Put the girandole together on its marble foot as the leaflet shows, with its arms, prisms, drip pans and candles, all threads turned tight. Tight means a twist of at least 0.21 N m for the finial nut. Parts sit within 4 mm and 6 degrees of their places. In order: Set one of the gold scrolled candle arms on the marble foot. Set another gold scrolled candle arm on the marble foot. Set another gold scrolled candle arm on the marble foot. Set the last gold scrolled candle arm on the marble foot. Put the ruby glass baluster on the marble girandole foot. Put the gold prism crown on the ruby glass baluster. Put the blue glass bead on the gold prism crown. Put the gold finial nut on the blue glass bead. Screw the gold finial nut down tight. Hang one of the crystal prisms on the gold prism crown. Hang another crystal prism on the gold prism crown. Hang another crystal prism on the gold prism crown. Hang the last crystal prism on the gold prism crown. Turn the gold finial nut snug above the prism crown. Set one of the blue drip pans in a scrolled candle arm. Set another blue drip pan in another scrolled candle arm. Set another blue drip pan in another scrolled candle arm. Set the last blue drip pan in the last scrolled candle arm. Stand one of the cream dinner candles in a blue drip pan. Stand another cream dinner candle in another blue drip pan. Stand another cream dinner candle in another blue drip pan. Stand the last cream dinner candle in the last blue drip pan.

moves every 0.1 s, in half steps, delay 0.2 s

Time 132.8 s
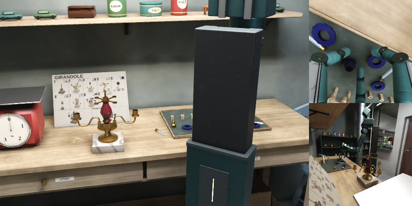C520 R611672666500600499401500490051t500466653i529517652m471517653e590633601

R488488515498496504500
R486484529496496505500
R489480541498496504500
R499480552501498502500
R509488552503498498500
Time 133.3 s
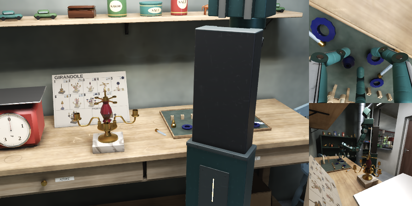C520 R608669670498600498401497487051t500466653i529517652m471517653e590631608

R512502543504500495500
R508514530504500495500
R503522515
R501524504
R501516497
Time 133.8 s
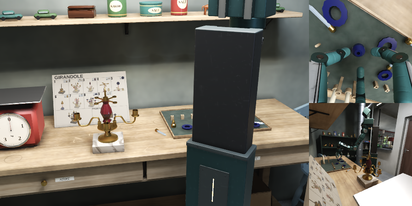C520 R610668681500600499401500486051t500466653i529517652m471517653e590627615

hold
R500500500
hold
R498502501
R499512503
R499526506
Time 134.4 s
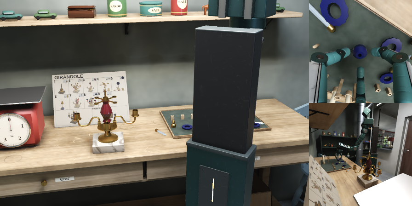C520 R610672681500600500401500486051t500466653i529517652m471517653e590628614

R501532504
R501532502
R500528500
R500522500
R500512500
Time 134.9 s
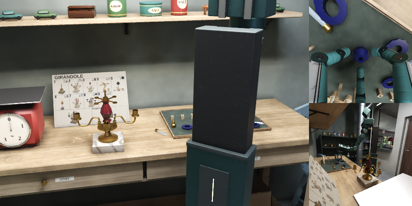C520 R610678682500600500401500486051t500466653i529517652m471517653e590628614

hold
hold
Rt500503500i498499500m503498500
Rt500505500i496498500m505497500
Rt500505500
Rt500505500i496498500m505497500
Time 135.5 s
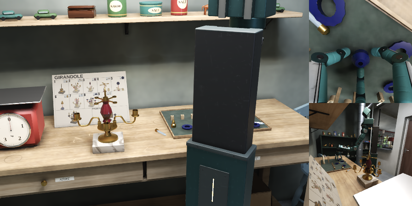C520 R610681682500600500401500486048t500468653i528516652m472516653e590628614

Rt500505500i496498500m505497500
Rt500505500i496498500m505497500
Rt500505500i496498500m505497500
Rt500503499i496498499m505497498
Rt500508496i490494495m511494494
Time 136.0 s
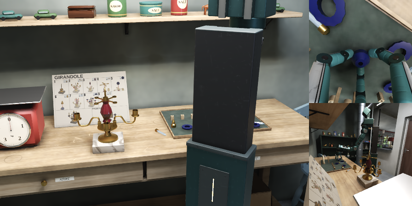C520 R610681682500600500401500486035t500474653i524514653m478513653e590628614

Rt500513494i484491492m517490491
Ri484491492
hold
hold
R500480500
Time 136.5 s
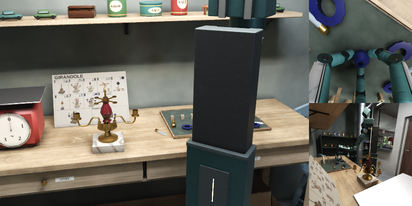C520 R610681682500600500401500486033t500476652i522513652m479512652e590628614

R497458502
R477434513501494502500
R452424525501486502500
R422426538498480501500
R399434544497474499500
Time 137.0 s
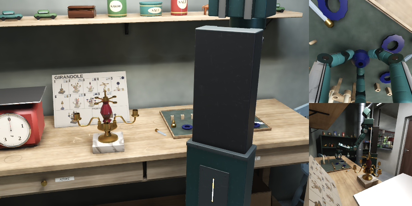C520 R607671684499600501401500483033t500476652i522513652m479512652e589627615

R387446543498472501500
R381452539498472501500
R380456533500472500500
R377456525500472500500
R374458517500472500500
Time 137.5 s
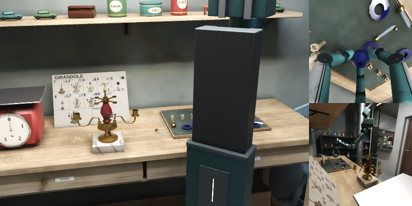C520 R579656695500600499408499461033t500476652i522513652m479512652e578619626

R372458511500472500500
R374458503498472501500
R373456494498472501500
R375456486500474500500
R376456477501474502500
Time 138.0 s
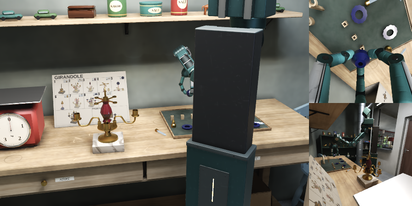C520 R546645698501600498421499438033t500476652i522513652m479512652e561609631

R379456471501474502500
R380456465500474500500
R383454458500474500500
R385452452500474500500
R388450445498474501500
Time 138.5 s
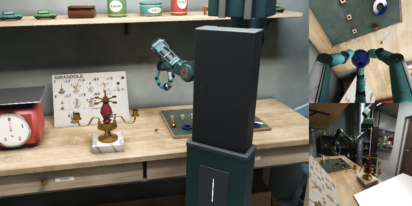C520 R513633691502600499438500421033t500476652i522513652m479512652e543598630

R392448440498474501500
R398448434501474502500
R401446429501476502500
R405446424501476502500
R409444422501476502500
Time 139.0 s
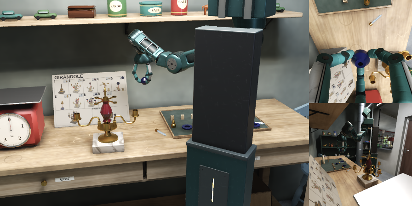C520 R482619673502600499461500408033t500476652i522513652m479512652e524583621

R414446416501476502500
R418446411501476502500
R423450404501474502500
R427450399499474503500
R433458393499476503500
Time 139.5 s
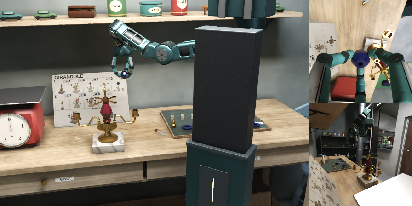C520 R461606653501600501480501402033t500476652i522513652m479512652e514572610

R439470392501476502500
R448498402501478502500
R462524422499482503500
R480540456498490501500
R493540486
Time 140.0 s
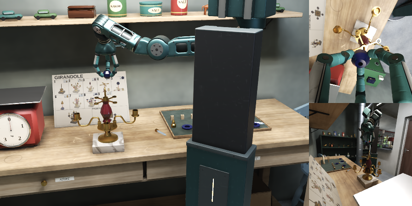C520 R445600627500600501502501400033t500476652i522513652m479512652e506564594

R500526500
hold
hold
hold
hold
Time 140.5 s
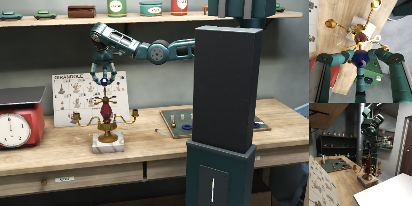C520 R443606623499600501505501400033t500476652i522513652m479512652e506568591

hold
R499502503
R501506504502500499500
R502508503
R500508500
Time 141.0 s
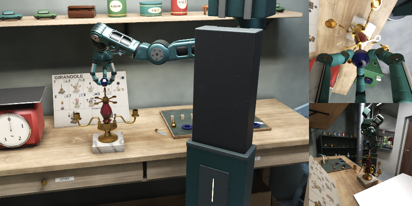C520 R443607623500600501505501400033t500476652i522513652m479512652e506568591

R500506500
R500504500
R502506499
R500508500
R500508500
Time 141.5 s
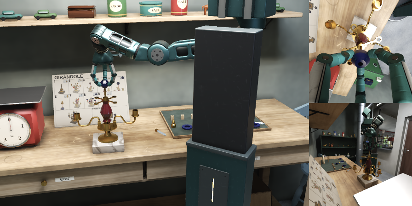C520 R443609623500600501505501400033t500476652i522513652m479512652e506569591

hold
hold
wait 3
R502498499
hold
R502498499
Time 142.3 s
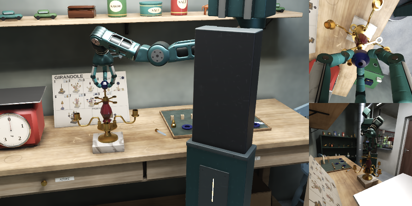C520 R443610624500600501505501400033t500476652i522513652m479512652e506569591

hold
hold
R500518500
R499536498
R499544498
R500538500
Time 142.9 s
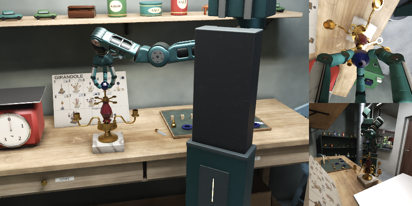C520 R443612623500600501505501400033t500476652i522513652m479512652e506570591

R500530500501500502500
R502520499
R502510499
Ri486491494m516490492
hold
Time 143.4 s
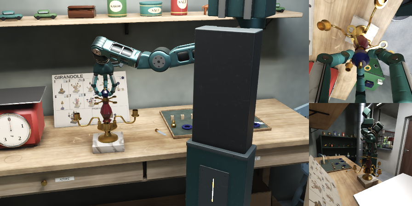C520 R443621623499600502504502400033t500476652i522513652m479512652e507575591

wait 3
Rt500510496i489493496m512492494
Rt500503499i496498499m504497499
Rt500499500i501500500m499500500
Rt500499500
Rt500498500i501501500m499501500
Rt500498500i502501500m498501500
Rt500494500i505503500m494503500
Rt500494500i505503500m494504500
Ri503502500
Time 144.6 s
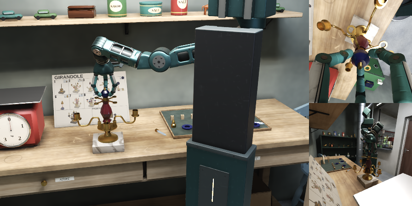C520 R443621623499600502505502400038t500473653i525514652m477513653e507575591

hold
R500496500
R500478500
R501454502t500503500i498499500m503498500
R502432503t500505500i496498500m505497500
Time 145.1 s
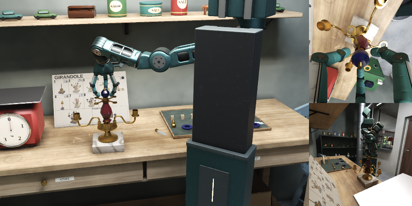C520 R443621623499600502505502400050t500467653i529517652m471517653e507575591

R509428513500506500500
R531452546499520503500t500503499i497498499m504498498
R553486582498532504500t500507498i492495498m509495497
R567526599498538504500t500500501i499500500m499500500
R570552597501538504500t500498501
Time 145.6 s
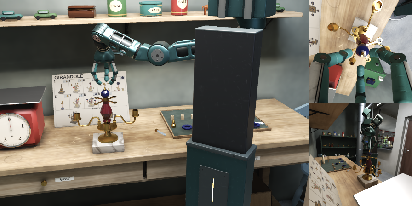C520 R447606630498600502495502400039t500472652i525514652m477513652e508572597

R575566587501538504500
R579568577501538504500
R583568569502538503500
R588570566502536503500
R594570560502536503500
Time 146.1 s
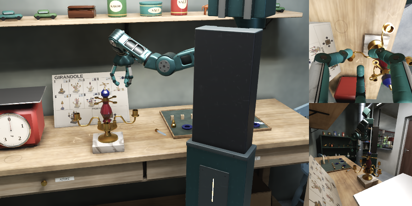C520 R464619651494600503464500407039t500472653i524514652m476514652e517585607

R597570555502536503500
R600568548502536503500
R603568539502536503500
R606568532501536502500
R606568525503536501500
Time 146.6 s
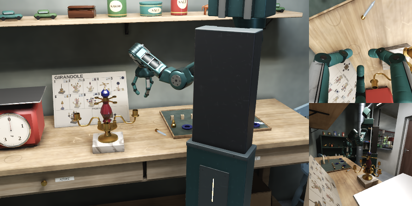C520 R489637667492599507436500424040t500472653i524514652m475514652e532603613

R605572516502536499500
R601576507499534498500
R585574501499530498500
R563570496499524498500
R534560496499514498500
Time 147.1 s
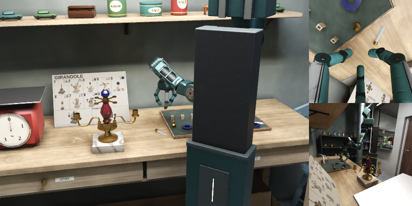C520 R517656672494599510414500448040t500472653i524514652m475514652e549618612

R513546498
R502526499
hold
hold
hold
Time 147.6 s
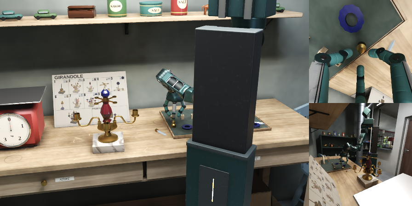C520 R526670672496599510409500459040t500472653i524514652m475514652e555622610

R500516500
R500534500
R500544500499502498500
R500544500
R500538500
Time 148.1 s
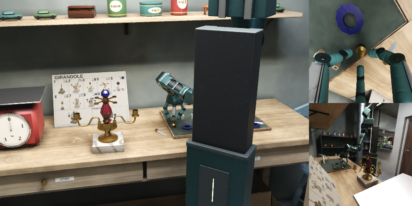C520 R526675672496599510409500459040t500472653i524514652m475514652e556623610

R500528500
R500514500
R500504500
hold
Rt500503500i499499501m502499500
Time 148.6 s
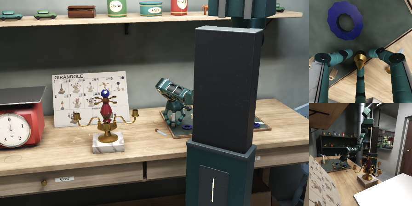C520 R526682672496599509409501459040t500472653i524514652m475514652e555622610

Rt500506500i497498501m504498500
Ri496498500
Rt500506500i495497500m504498500
Rt500506500i495497500m504498500
Rt500506500i495497500m504498500
Rt500500499i495497500m504498500
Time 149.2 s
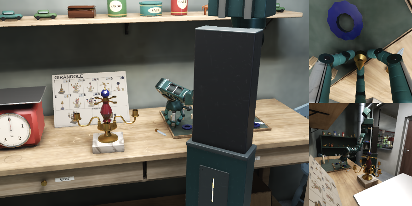C520 R526682672496599509409501459030t500478653i521512653m479512652e555622610

Rt500503498i496498498m503498498
Rt500508497i492495496m508495496
Rt500512495i487493493m513492493
Rt500511495i486492492m514492493
hold
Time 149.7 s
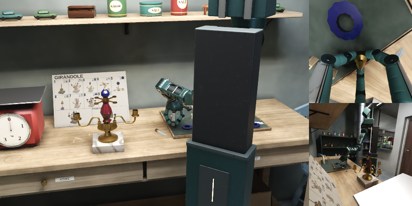C520 R526682672496599509409501459022t500482652i517510653m481511652e555622610

hold
R500478500i487493493
R494452499498496501500
R468430495495484503500
R436418490493472504500
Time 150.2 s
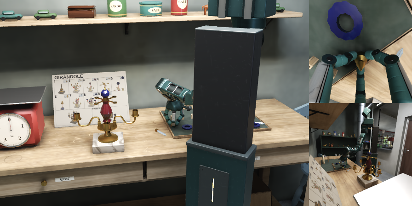C520 R525679672496599509409501459021t500483652i516510652m482510652e555622610

R409414484492460506500
R395416477492450506500
R391416470492446506500
R392418465492444506500
R396418460493442504500
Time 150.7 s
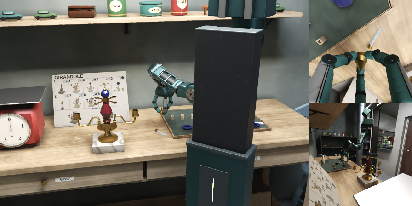C520 R508660669491600502424494435021t500483652i516510652m482510652e547616612

R398416456496442505500
R400414449498442504500
R404412444501440504500
R409410441502440503500
R414408437503440505500
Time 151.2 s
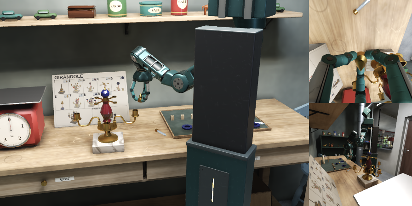C520 R477636656490599491472488405021t500483652i516510652m482510652e528601611

R419406434505440504500
R423408429508440504500
R425412425511440505500
R430420422511442505500
R439448428509448503500
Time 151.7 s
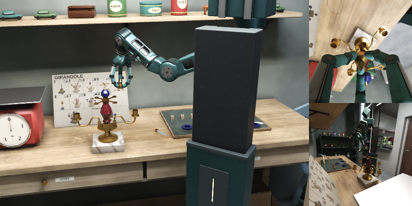C520 R457614641492599491522492403021t500483652i516510652m482510652e517589605

R453482438508456504500
R474514462504474502500
R490532485501490502500
R500524500
R501508502
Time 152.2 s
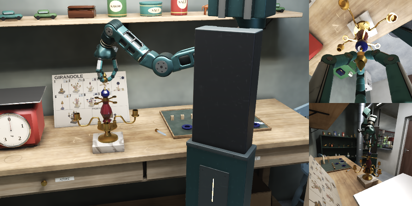C520 R443604624493600496560501420021t500483652i516510652m482510652e511582596

R501500502
hold
R502500499498500501500
R502502503492500506500
R504504507484500508500
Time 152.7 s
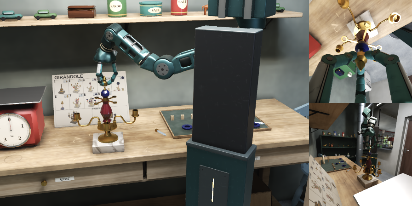C520 R443608624493600495561501421021t500483652i516510652m482510652e512584596

R507506510480500509500
R506508508481500508500
R503508505489500505500
R500506500
Rt500509496i487494493m513491493
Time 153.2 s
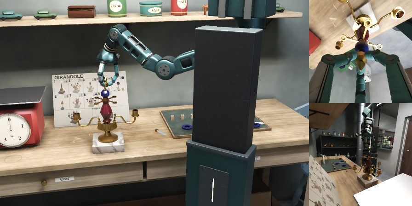C520 R443609625486598483561494421021t500483652i516510652m482510652e515587601

R499500496i487494493m513491493
R498500494509500496500i486494493m513491493
R498500494519500489500i486494493m513491493
R496500493524500486500i486494493m513491493
R496500493522500485500i486494493m513491493
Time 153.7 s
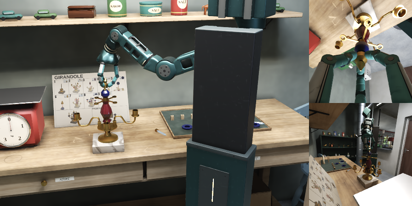C520 R443610624488598485561496421021t500483652i517510652m482510652e514587599

R498504494513500491500i486494493m513491493
R500504500i486494493m513491493
R501506502i486494493m513491493
R501506502i486494493m513491493
R502504499i486494493m513491493
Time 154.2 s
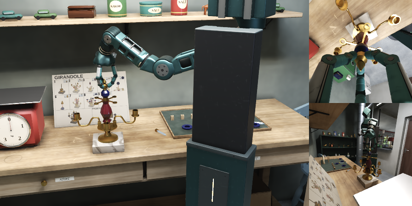C520 R443611624496600498561501421021t500483652i517510652m482510652e512585595

Ri487494493m513491493
Ri487494493m513491493
Ri487494494m513491493
Rt500507497i490496495m510493495
Rt500502499i496498499m503498499
Rt500499500i501500500m499500500
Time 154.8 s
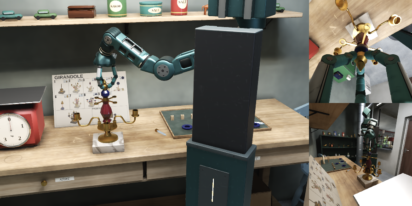C520 R443612624495600498561501421022t500482652i517510652m481511652e512585595

Rt500499500
Rt500498500i502501500m499501500
Rt500498500i502501500m498501500
Rt500494500i504503500m496502500
hold
Rt500496500m498501500
hold
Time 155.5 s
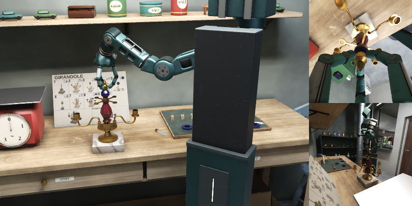C520 R443612624496600497561501421031t500477652i520512652m478513652e512586595

R500500500499496498500t500499500
R497502499492478491500
R497506499483456485500i501500500
R497504502476446485500
R498502504475450488500t500502500i498499500m502499500
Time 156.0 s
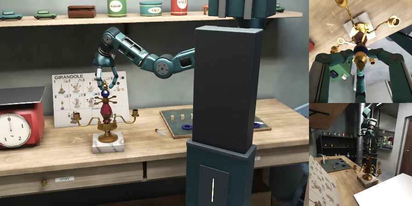C520 R443612623500600493569495428035t500474652i522513652m477513652e512584596

R499498503484470494500t500505500i496498500m504498500
R500498500
Rt500505500i496498500m504498500
R499498498500508500500i497498500m504498500
R503500501500548500500t500506498i493496497m507496497
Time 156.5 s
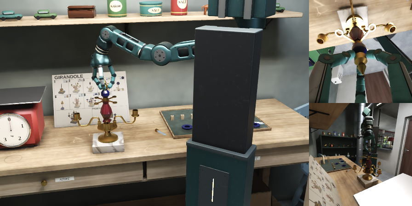C520 R443613624512598481586481452027t500478652i519511652m480511652e510572603

R504500499500592500500t500513493i484491491m516491491
R504502499500616500500t500517491i479488487m520488488
R506500498500620500500t500515492i481489489m518490490
R505498497500620500500t500515492i480488488m518489489
R505498497500620500500t500516492m519489489
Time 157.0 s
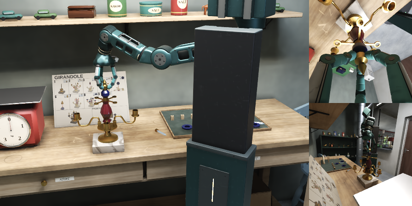C520 R443613624495597478528480406021t500481651i517510651m484509651e510575600

R504498495500620500500i479488487m519489488
R504498495500612500500t500513494i484490491m515491491
R502498496502570499500t500504498i494497497m505497497
R501498497502516499500t500499500i501500500m499500500
R500498500497454499500t500499500
